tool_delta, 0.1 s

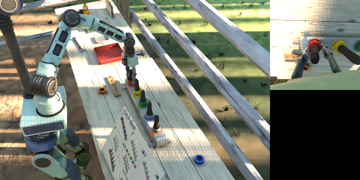R -81 1169 1458, 0 100 -1, 58 0 -82, 47. Base. Camera 1268, -3 65 76, 100 5 0

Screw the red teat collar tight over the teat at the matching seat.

R500500500500500499511 B500500500
